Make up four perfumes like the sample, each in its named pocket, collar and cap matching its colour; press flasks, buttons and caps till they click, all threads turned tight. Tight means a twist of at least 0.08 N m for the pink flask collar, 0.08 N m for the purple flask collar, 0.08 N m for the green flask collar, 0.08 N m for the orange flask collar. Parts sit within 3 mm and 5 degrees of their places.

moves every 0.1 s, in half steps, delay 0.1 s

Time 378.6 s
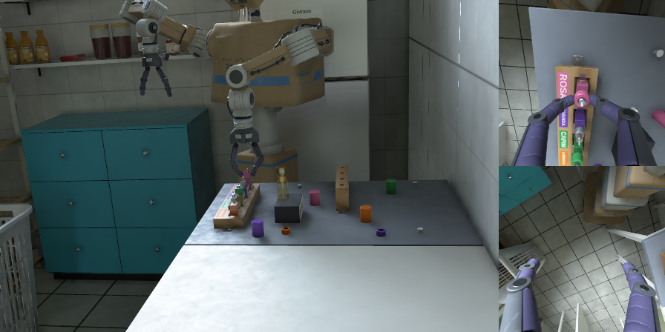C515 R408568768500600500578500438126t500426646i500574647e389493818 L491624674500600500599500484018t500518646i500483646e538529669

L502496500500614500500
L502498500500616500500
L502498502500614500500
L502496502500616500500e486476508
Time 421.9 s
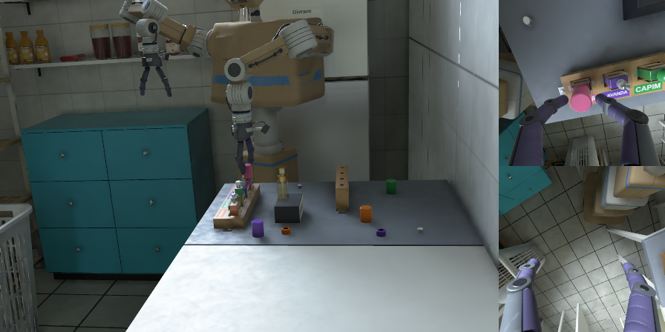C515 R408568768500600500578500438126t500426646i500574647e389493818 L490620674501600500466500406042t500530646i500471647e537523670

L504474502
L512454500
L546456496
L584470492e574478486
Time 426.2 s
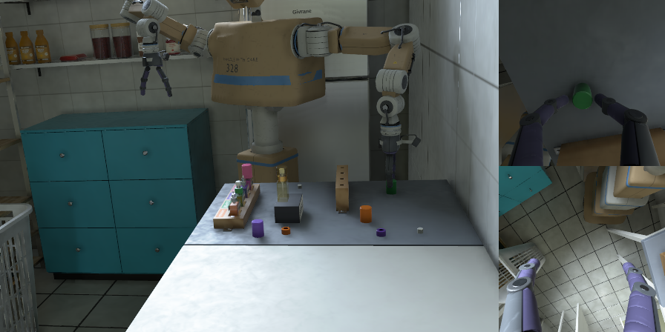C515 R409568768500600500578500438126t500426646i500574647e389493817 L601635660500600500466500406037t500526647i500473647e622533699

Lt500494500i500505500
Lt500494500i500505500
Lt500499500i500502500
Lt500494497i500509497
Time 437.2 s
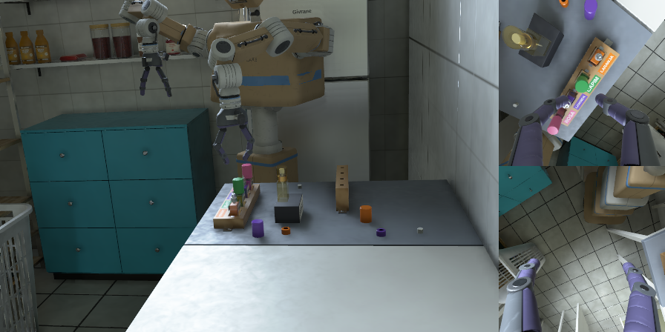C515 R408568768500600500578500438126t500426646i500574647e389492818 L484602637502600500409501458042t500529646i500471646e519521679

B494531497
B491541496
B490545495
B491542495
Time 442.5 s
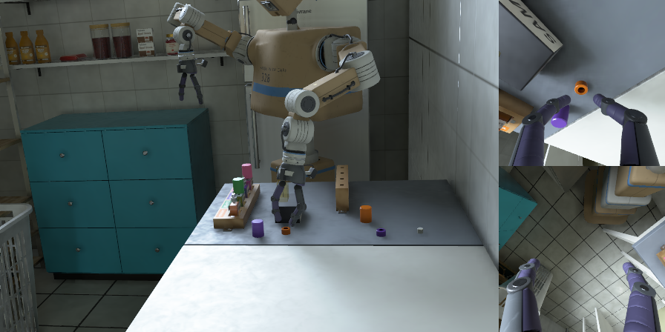C515 R440577772500600500558500418126t500426646i500574647e434502825 L516635594480597484564500423035t500526646i500475647e574545629

hold
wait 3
L498496504
L496496504
L496496502
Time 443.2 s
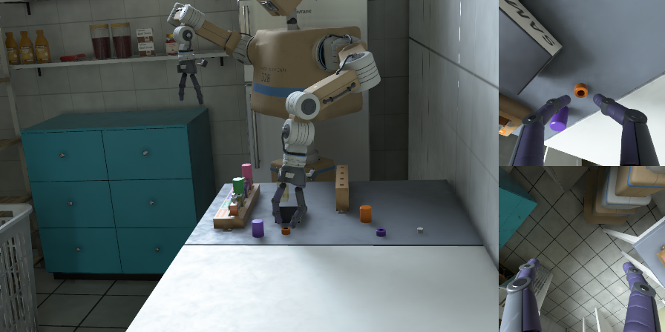C515 R440577772500600500558500418126t500426646i500574647e434502825 L516636594480597483564500423035t500526646i500475647e574546629

hold
hold
hold
L502502504
L502510504
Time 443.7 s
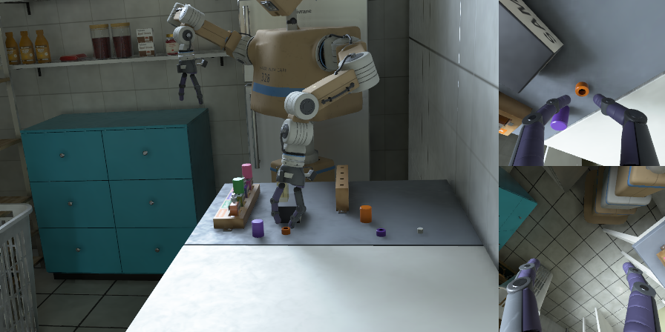C515 R440577772500600500558500418126t500426646i500574647e434502825 L515636594480597483564500423035t500526646i500475647e573546629

L502516504
L502518502500500502500t500496501i500506500
L500514502
L502508502t500495500
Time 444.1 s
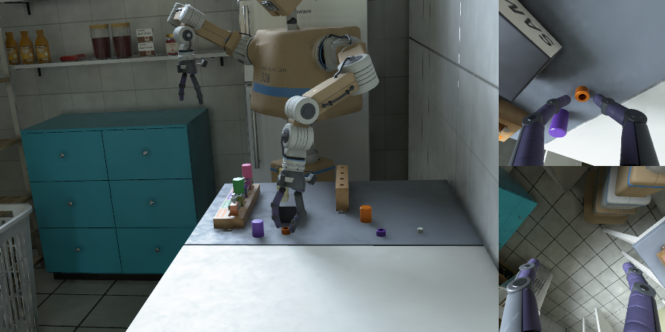C515 R440577772500600500558500418126t500426646i500574647e434502825 L515639594480597483564500423033t500525646i500476647e573548630

Lt500494500i500506500
Lt500494500i500506500
Lt500495500i500506500
Lt500497499i500506498
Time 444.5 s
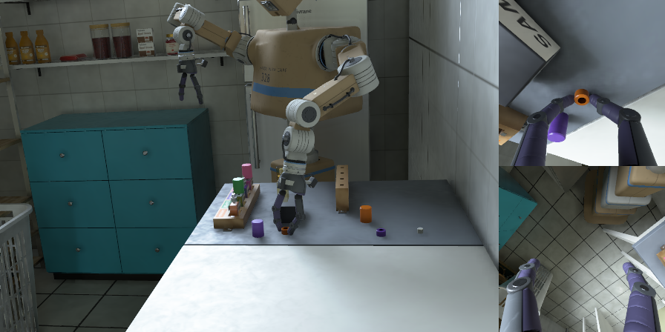C515 R440577772500600500558500418126t500426646i500574647e434502825 L515641594479596483564500423020t500519647i500482648e573548630

Lt500492496i500513494
Lt500487494i500520491
Lt500486494
Lt500491496i500513495
L500494504t500495498i500508497
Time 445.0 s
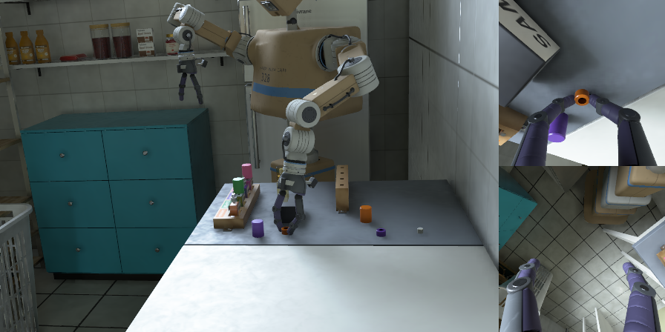C515 R440577772500600500558500418126t500426646i500574647e434502825 L516641594480596483564500423018t500518646i500484646e573548630

L500478504500498500500
L498458504500494500500
L488436512500488500500
L478422520500480500500t500493498i500509497
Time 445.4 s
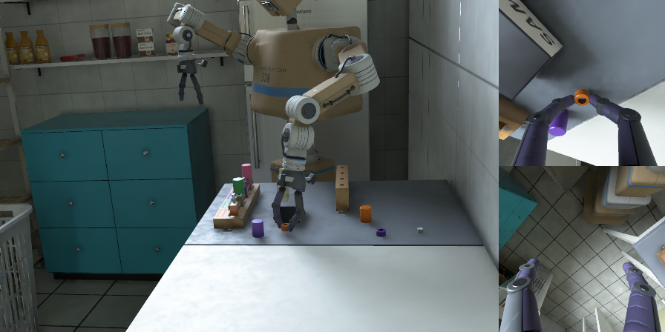C515 R440577772500600500558500418126t500426646i500574647e434502825 L515637594480596483566500424019t500518646i500483647e573547629

L464422530500472498500
L448426540500468498500t500492498i500511496
L438438548500464500500t500491497i500513495
Re500500498 L436450550500464500500t500490496i500515494e420472516
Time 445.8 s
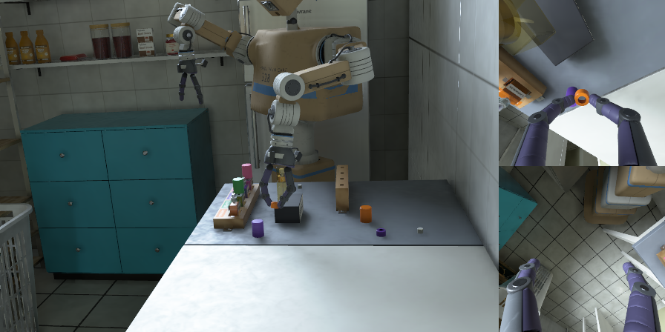C515 R440577772500600500558500418126t500426646i500574647e434502825 L508622599483596479578500438019t500518646i500483647e569541629

L434462552502464498500t500488495i500517493e412464522
L434468550502464498500t500487495i500519492e408464530
L436476548500464500500e406472538
L438484548500464500500e406474546
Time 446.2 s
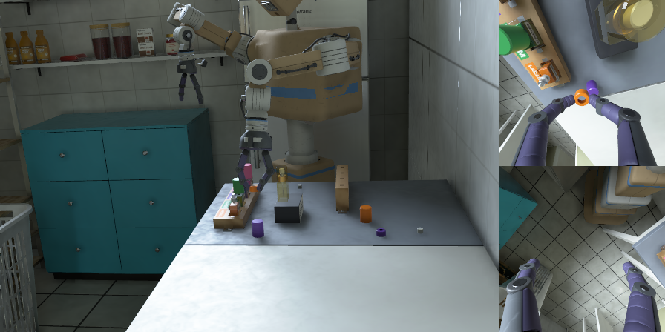C515 R440577772500600500558500418126t500426646i500574647e434502825 L495614609489597477592500460018t500518646i500483646e553534633

L446494542500466500500e416482548
L454502536500468500500e426492548
L474512522500476500500e446508536
L490520510500486500500e472510520
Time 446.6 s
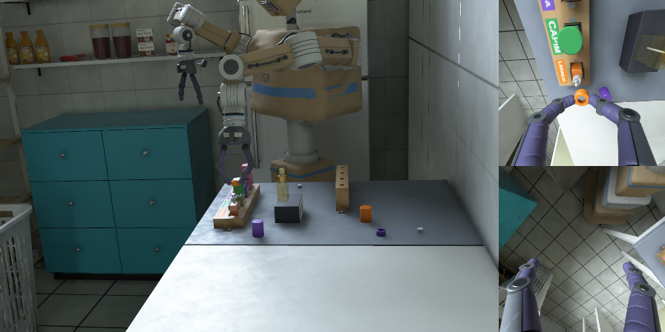C515 R440577772500600500558500418126t500426646i500574647e434502825 L482613618496597475599500484018t500518646i500483646e536530643

L500514504t500492497i500513495e486506510
L502502502498498502500t500495498i500508497e494504504
hold
L504498500500500500500
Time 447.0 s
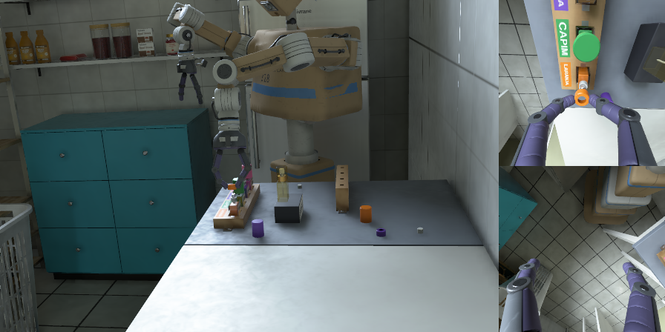C515 R440577772500600500558500418126t500426646i500574647e434502825 L481616619497597474600500491018t500518646i500483646e532531645

Li500509497
L504498502
hold
hold
hold
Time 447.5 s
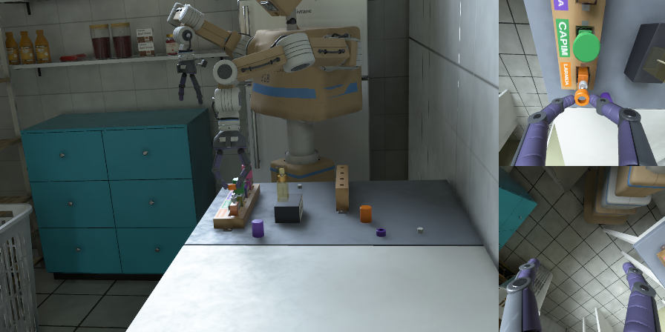C515 R440577772500600500558500418126t500426646i500574647e434502825 L481616619497597474600500491019t500518646i500483646e533531645

hold
L504498500
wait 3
L506498498512500500500
L506498496522500500500e488502510
L504498494528500500500
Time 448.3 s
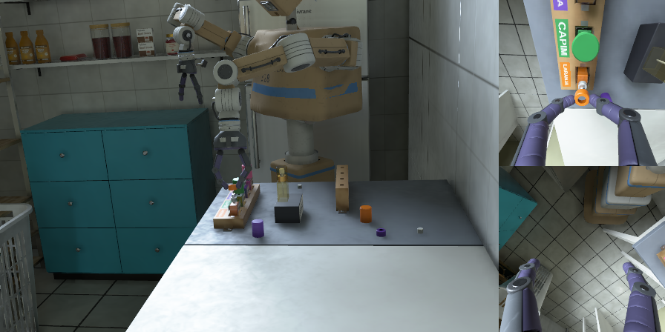C515 R440577772500600500558500418126t500426646i500574647e434502825 L481616619498597477600500491019t500518646i500483646e533531645

L502496496526500500500
R502498502 L502496500516500500500
hold
hold
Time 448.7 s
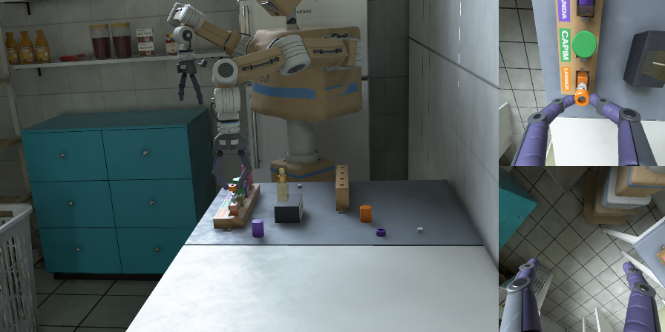C515 R440577772500600500558500418126t500426646i500574647e434502825 L481616618498600494600502491019t500518646i500483646e529533648

hold
hold
hold
L506498504
hold
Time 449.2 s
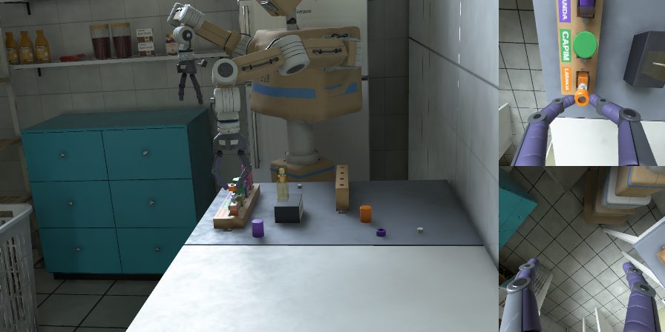C515 R440577772500600500558500418126t500426646i500574647e434502826 L481616618498600494600501491019t500518646i500483646e529533648

hold
hold
L506502502
L506508502502500502500
L506514504
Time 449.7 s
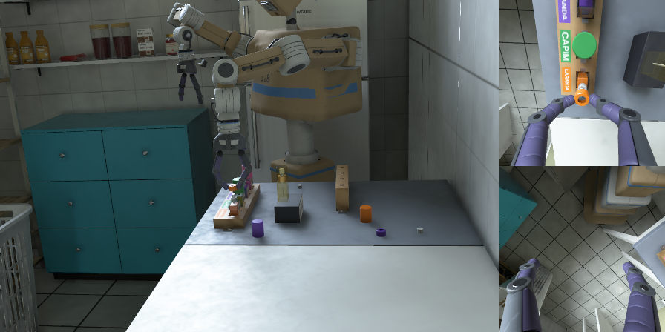C515 R440577772500600500558500418126t500426646i500574647e434502825 L481616618498600494600502491019t500518646i500483646e529533648

L506518504
L504518504
L502514502
L502510502
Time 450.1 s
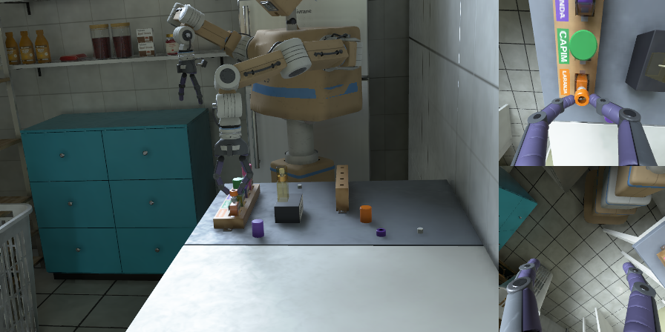C515 R440577772500600500558500418126t500426646i500574647e434502825 L482620618497600495600502491019t500518646i500483646e530535647

L504508504
L506504504
L506502502500506500500
L504500502500530500500
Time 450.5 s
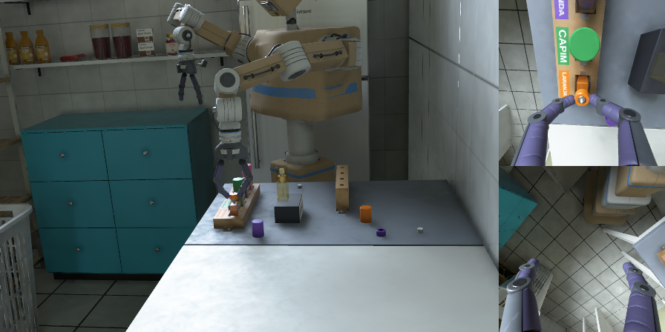C515 R440577772500600500558500418126t500426646i500574647e434502825 L481623618497600495600502491019t500518646i500483646e529537647

L504498504498558500500
L506498504498586500500
L506498502500604500500t500494498i500510497
L504498502500614500500t500493498i500512496e500504502
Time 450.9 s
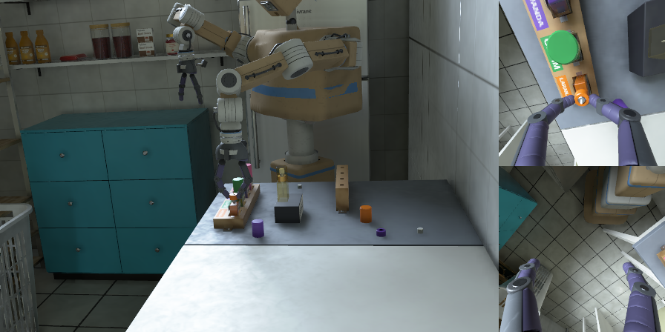C515 R440577772500600500558500418126t500426646i500574647e434502826 L481623618495600495589502455019t500518646i500483646e531535646

L504498502500614500500t500491497i500514495
L506498502500614500500t500490497i500516494e490508508
L506498502500614500500t500489496i500518493e484512514
L506498502500616500500t500488496i500520492
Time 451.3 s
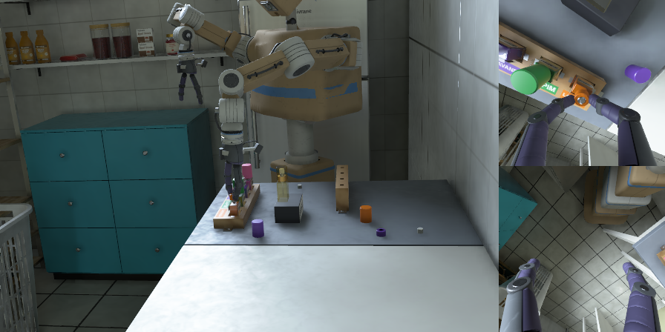C515 R440577773500600500558500418126t500426646i500574647e434502826 L481623618494600500527502404018t500518646i500483646e531534646

L506498502500616500500t500488495e474514522
L506498502498618500500
L504498502498614502500i500519492e476514520
L506498502500616502500
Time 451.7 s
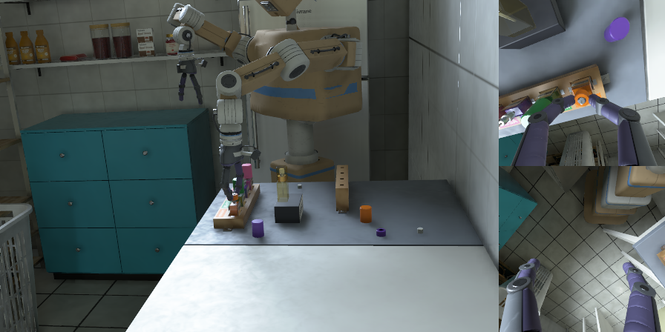C515 R440577773500600500558500418126t500426646i500574647e434502826 L481623618496600505447502415018t500517646i500483646e528536649

L506498502500614500500e472522526
L506498504498610500500e472528528
L504498506498570502500
L504498504500526502500
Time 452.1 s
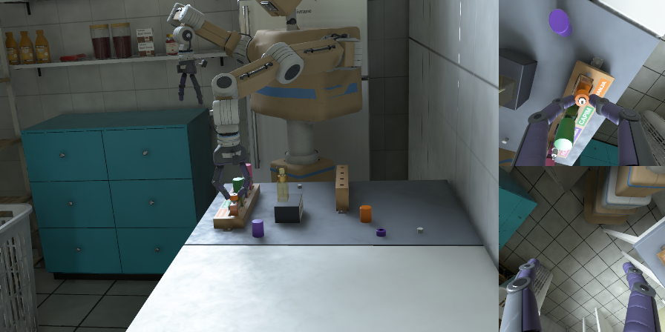C515 R440577773500600500558500418126t500426646i500574647e434502826 L481623619501600507402502481018t500518646i500484646e523539653

Lt500489496i500516494
Lt500494498i500510497
Lt500495498i500508497
Lt500496499i500506498
L504500502492498502500t500498499i500503499
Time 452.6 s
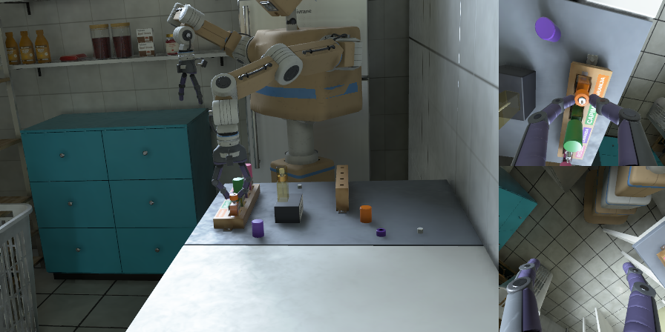C515 R440577772500600500558500418126t500426646i500574647e434502825 L481623619501600507400501493019t500518646i500483647e523539653

L504500502486492502500t500501500i500499500
L504498502490470500500t500503500i500498500e498506502
L504498502496444500500t500505500i500497500
L504498504500416500500
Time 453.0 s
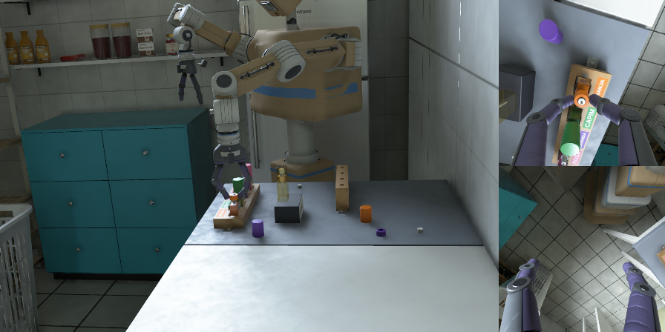C515 R440577773500600500558500418126t500426646i500574647e434502825 L481623618500600500401500484022t500519646i500481647e525537652

L506498504500396500500t500501500
L506496506500388500500i500499500
L506496506500384500500e486516516
L506498506500386500500t500501501i500499500
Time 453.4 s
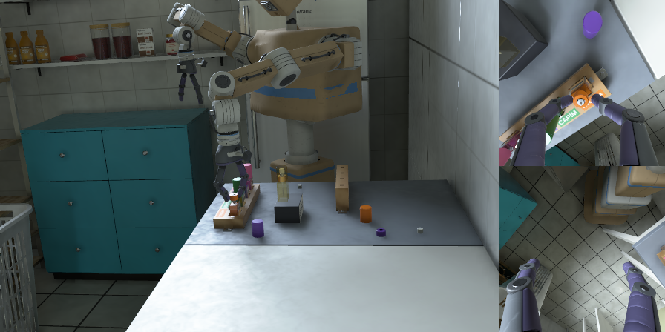C515 R440577772500600500558500418126t500426646i500574647e434502825 L481623618500600500435500424027t500522646i500478647e521542656

L506498504500384500500e498504504
L506498504500386500500t500501500e502498498
L508496502500384500500e500498496
L506496504500386500500e498502502
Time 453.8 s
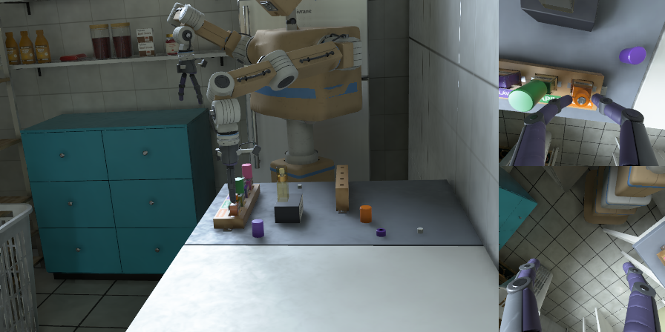C515 R440577773500600500558500418126t500426646i500574647e434502825 L481623618500600500513500401029t500523646i500478647e521543657

L506496506500384500500e500500500
L506496504500384500500e502498498
L506498504500386500500e502500500
L506498504500386500500e500502502
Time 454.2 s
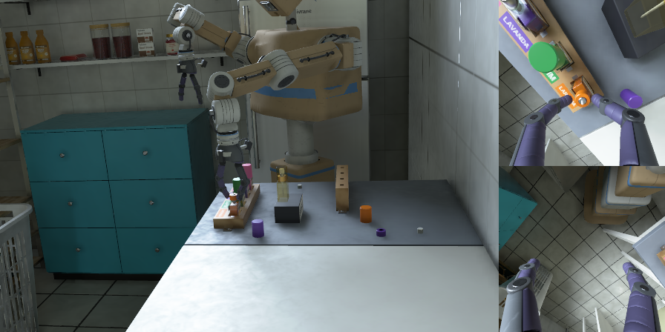C515 R440577773500600500558500418126t500426646i500574647e434502826 L481623618500600500582500443029t500523646i500478647e521543656

L506498504500388502500e500502498
L506496504500384502500e496504500
L506496504500384500500e496504504
L506496504500386500500e500500500
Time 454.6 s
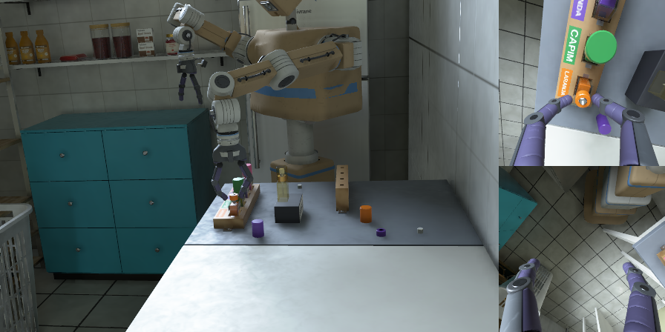C515 R440577773500600500558500418126t500426646i500574647e434502826 L481623618500600500597500522029t500523646i500478647e521543656

L506498504500384500500e500502500
L506498504500386500500e502504504
L506498504500386500500
L506496502498404502500
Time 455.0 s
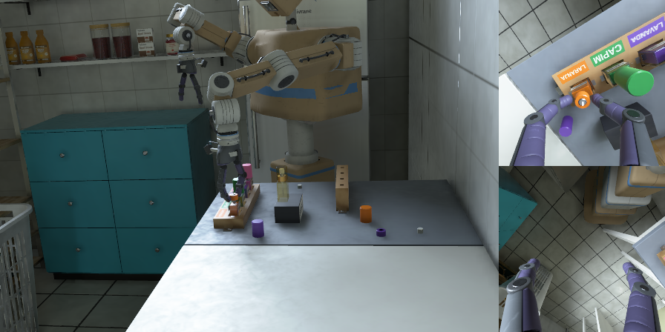C515 R440577773500600500558500418126t500426646i500574647e434502826 L481623618500600501549499587029t500523646i500478647e520543657

L506496504498426502500t500495500i500506500
L506498506500462500500
Li500506500
L506496502500502500500t500495500i500501499
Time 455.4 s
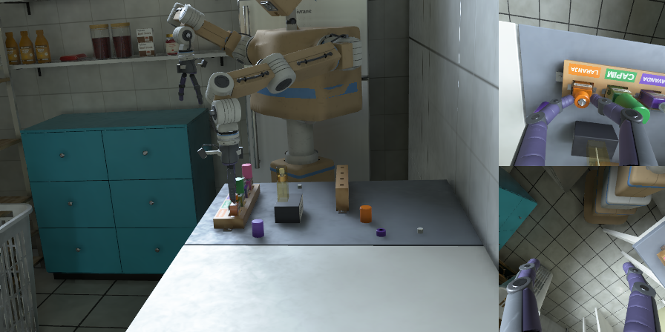C515 R440577773500600500558500418126t500426646i500574647e434502825 L481623618500600500498500600022t500520646i500481647e519546659

L506496504500506500500t500498499i500505498
L506498504500522500500t500493497i500513495
L506498502500542500500t500489495i500520492
L506496504500574502500t500487495i500520492e508490488
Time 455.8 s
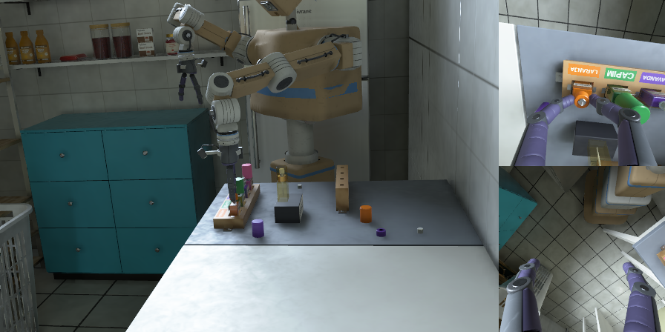C515 R440577773500600500558500418126t500426646i500574647e434502826 L481623618500600500504500600020t500518646i500482647e519545658

L506496504500600502500
L506496504500610500500
L506496504500614500500i500518493
L506496504500614500500
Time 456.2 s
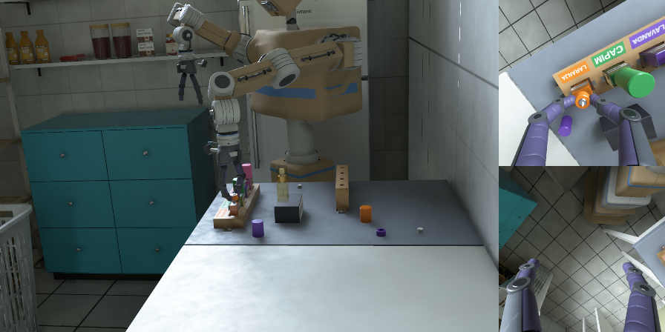C515 R440577773500600500558500418126t500426646i500574647e434502826 L481623618500600500564500577018t500518646i500484646e522541655

L506496502500614500500
L506496502500616500500e504492496
L506496502500614502500e500504498
L506496502500614502500
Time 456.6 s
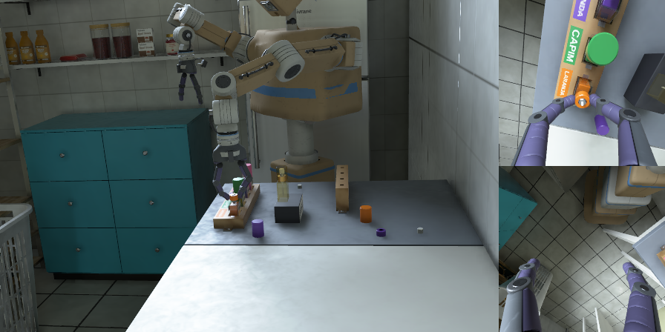C515 R440577773500600500558500418126t500426646i500574647e434503826 L481623619501600500600499504018t500518646i500484646e525537651

L504498502500614500500e492504506
L504498502500614500500e490512510
L504496502500616500500e492510508
L504496502500616500500e494502504
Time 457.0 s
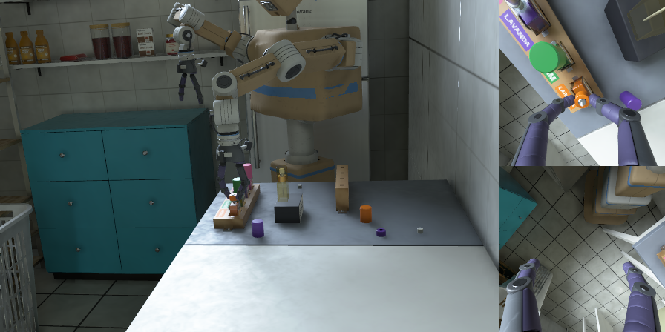C515 R440577773500600500558500418126t500426646i500574647e434502825 L481624619500600500571500429018t500518646i500484646e525537651

L502496502498614500500e494504506
L502496502498614500500e492506506
L502498502500614500500e492508508
L502496502500616500500e492506506
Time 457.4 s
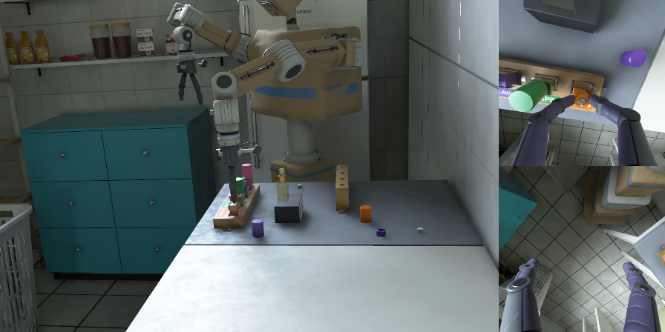C515 R440577772500600500558500418126t500426646i500574647e434502825 L482624618500600500495500400018t500518646i500483647e525536651

L502496504500616502500e498508504
L502498504500616502500e496508502
L502498504500616500500e494506508
L502496504500614500500e494504508
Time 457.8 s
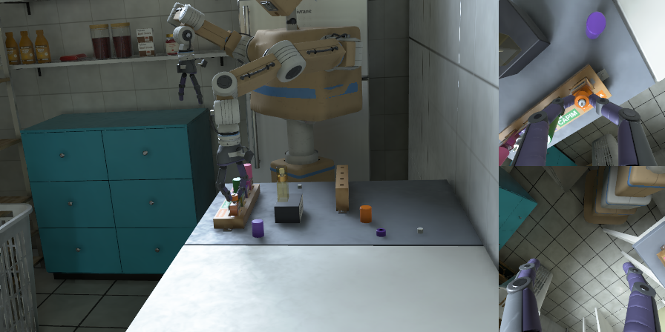C515 R440577772500600500558500418126t500426646i500574647e434502825 L482624618500600500423500437018t500518646i500483647e525537651

L502496504500614500500e494504506
L502496506500616500500e494506506
L504496506500616502500e496508502
L504498506500614502500
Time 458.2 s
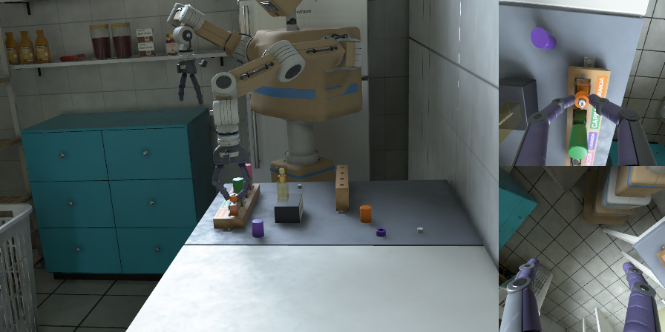C515 R440577772500600500558500418126t500426646i500574647e434503826 L481624618501600500401501515018t500518646i500483647e525537651

L504498504500616500500e498494502
L504496504500616500500
L504496504500608500500
L504496504500586500500
